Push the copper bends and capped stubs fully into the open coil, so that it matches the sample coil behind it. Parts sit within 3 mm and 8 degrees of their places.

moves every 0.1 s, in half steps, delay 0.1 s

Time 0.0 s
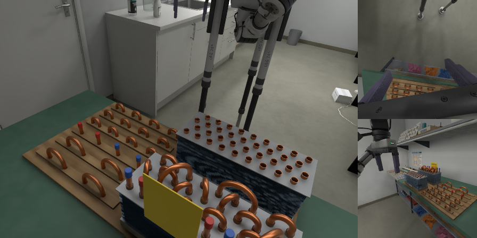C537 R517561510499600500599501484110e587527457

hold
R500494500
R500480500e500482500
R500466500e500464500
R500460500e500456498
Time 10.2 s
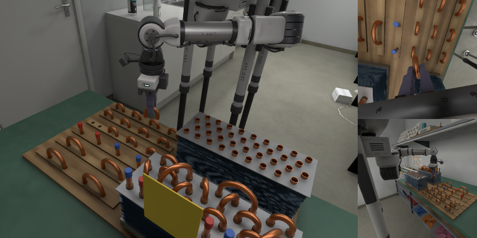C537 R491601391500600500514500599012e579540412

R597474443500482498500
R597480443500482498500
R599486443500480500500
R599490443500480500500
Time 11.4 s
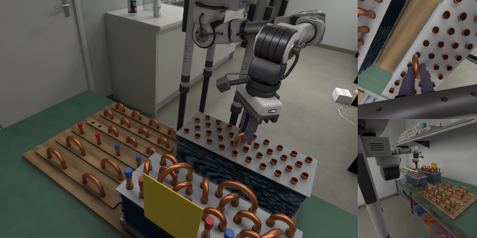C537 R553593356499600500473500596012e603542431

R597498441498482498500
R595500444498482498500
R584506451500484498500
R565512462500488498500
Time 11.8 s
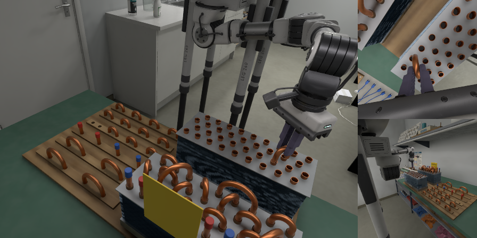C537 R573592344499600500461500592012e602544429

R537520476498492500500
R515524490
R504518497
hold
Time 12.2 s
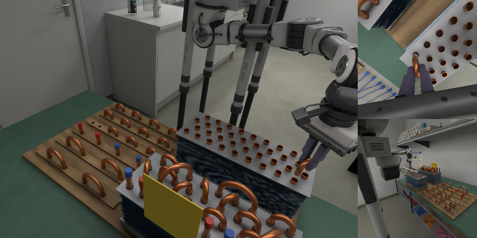C537 R583596339499600500455500589012e601547427

hold
hold
R500508500502500498500
R502516502
R500522502
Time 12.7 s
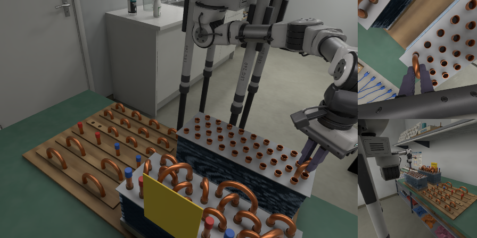C537 R583597339500600500455500589012e601547427

R500524502
R500520500
R500516500
R500510500
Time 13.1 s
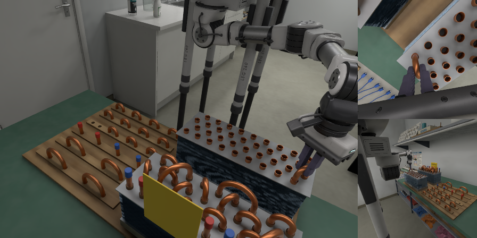C537 R583602339501600500455500589012e602549427

hold
hold
R500502500500500500510
R500500500
hold
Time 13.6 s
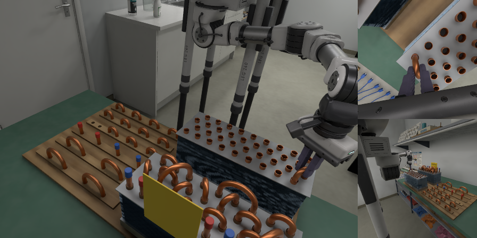C537 R583603339500600500455500589012e602550427

hold
hold
hold
hold
R500482500
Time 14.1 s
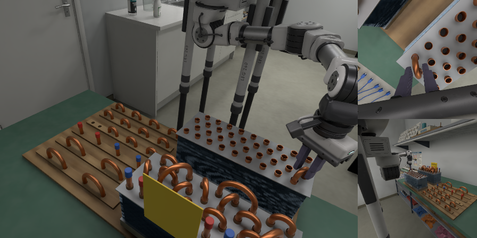C537 R583603339501600500455500589022e602550427

R498462500
R489444510
R479440521
R458450543500506500500
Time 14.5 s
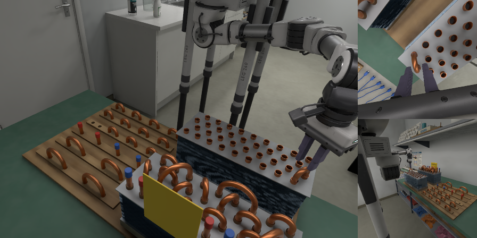C537 R582594340500600500455501589022e601546428

R438470562502516500500
R426490573502522500500
R422502578500526500500
R421508580500528502500
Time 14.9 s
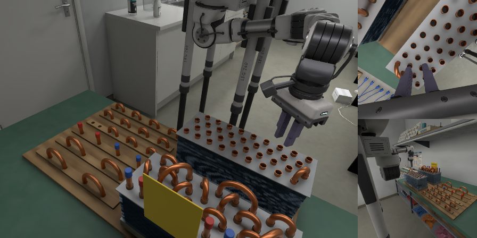C537 R569589353501600500466501594022e605541434

R423512580502528502500
R420512578502528502500
R420514578502528502500
R420514578502528502500
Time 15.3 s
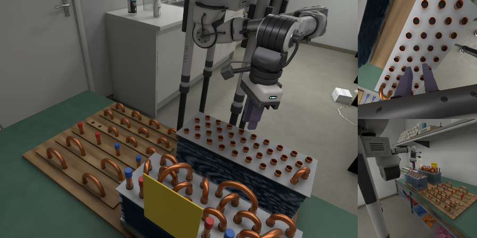C537 R553591369501600499485501599022e608540439

R420514578500528502500
R420512578500528502500
R420512578502528500500
R422518578502528500500
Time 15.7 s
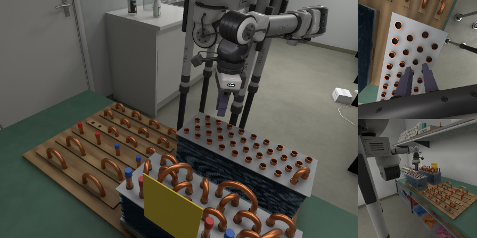C537 R536593385500600499505501600022e609540440

R424526576500528502500
R428538573500528502500
R431548569502528502500
R438566560502528500500
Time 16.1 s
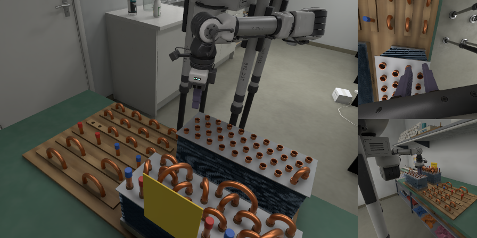C537 R521600401501600499525501597022e605541435

R447578550500528500500
R456588543500528502500
R463592538500528502500
R472584528500524502500
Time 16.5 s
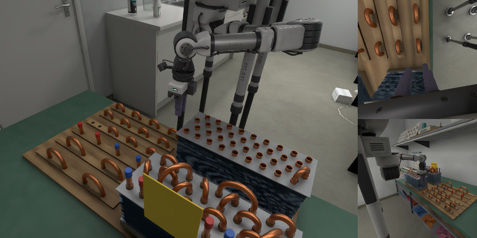C537 R510617411500600500544500590022e599547425

R481572519500520500500
R490552512
R497536505500504500500
R500518500
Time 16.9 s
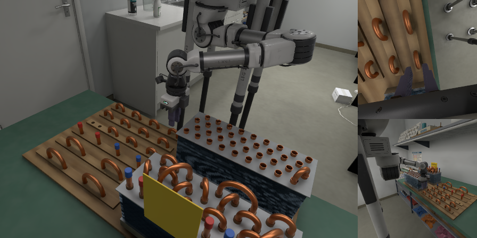C537 R506630415501600500554500584022e595554419

hold
R500500500
hold
R500502500
R502514500
R502526500500500502500
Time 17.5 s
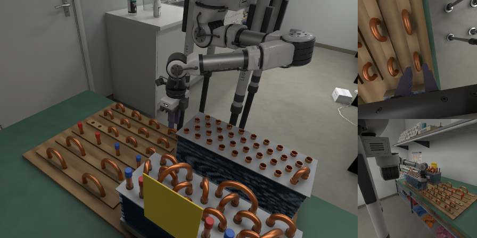C537 R506632415500600500555500584022e595555419

R500534500
R500534500
R500524500
R500512500
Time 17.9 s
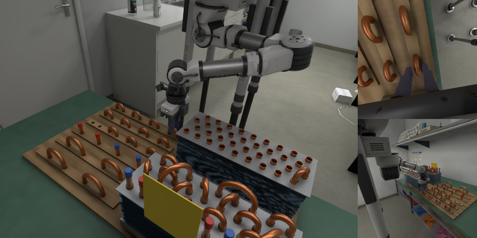C537 R506639415499600500555500584022e595560418

R500504500
R500502500
R500500500500500500478
R500500500
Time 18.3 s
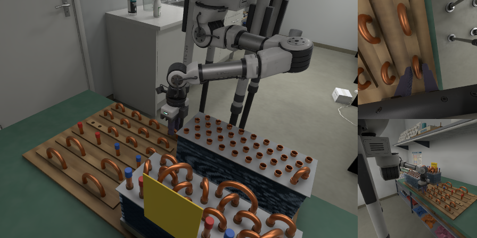C537 R506640415499600500555501584022e594560418

hold
hold
hold
hold
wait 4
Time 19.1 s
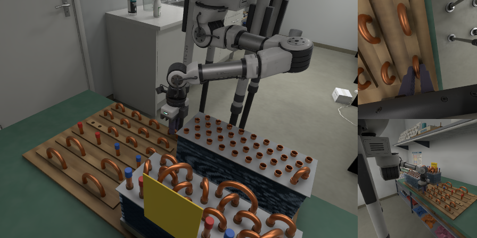C537 R506640415499600500555501584012e594560418

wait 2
R500482500
R502460500
R507432495e514468516
R513410492e518460524
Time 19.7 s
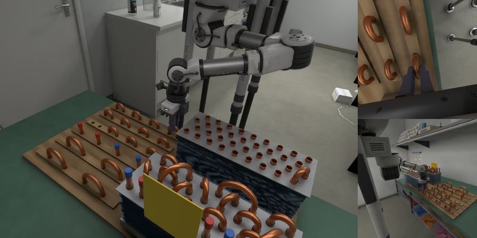C537 R507635414499600500555501584012e595558419

R516396488
R520392485
R526392482
R529394480
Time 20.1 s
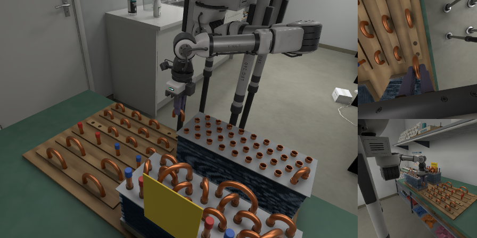C537 R510613412499600499555501584012e599548425

R539400474
R550408466
R566426454
R579446446500500498500
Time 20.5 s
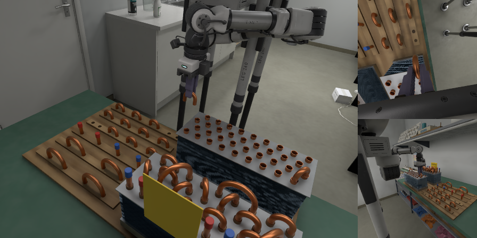C537 R519593406499600500555501584012e605541434

R588472441
R592490438
R594502436
R594506436
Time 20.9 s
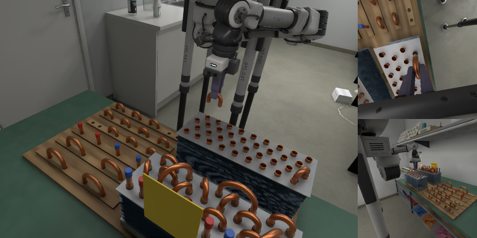C537 R540587392500600500555500584012e613544444

R592510436e515514522
R594510436e510486527
R594508436e505482521
R596508436e503496510
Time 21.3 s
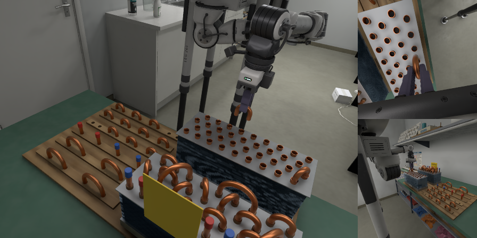C537 R557589381500600500555500584012e615545448

R594510436
R594510436
R592512436
R588514439
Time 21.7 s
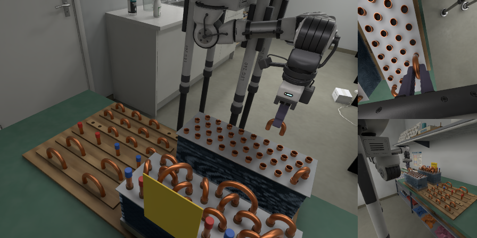C537 R580591366500600500555500584012e615547448

R575518447
R561520459
R535526475
R514528488
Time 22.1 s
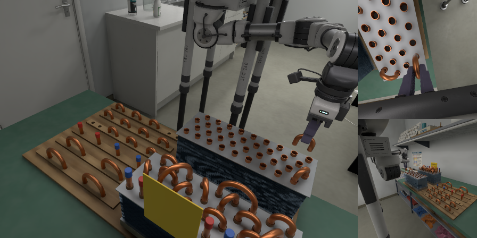C537 R592594358500600500555500584012e614549445

R501520496
hold
hold
hold
R500506502
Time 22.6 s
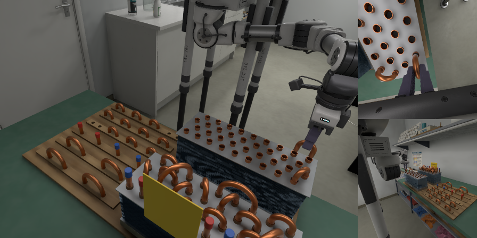C537 R593598357500600500555500584012e615551444

R500514502
R500518502
R500520500
R500518500
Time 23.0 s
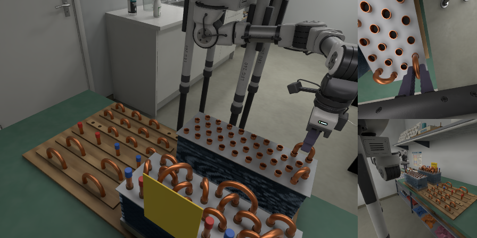C537 R593601358501600500555500584012e615552445

R500514500
R500508500
hold
hold
R500502500500500500510
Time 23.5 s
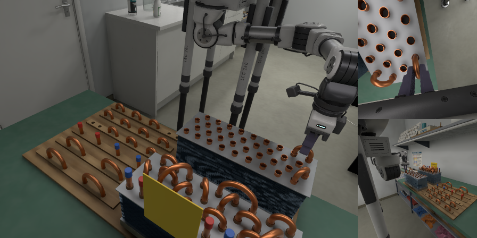C537 R593603357500600500555500584012e615553445

R500500500
hold
hold
hold
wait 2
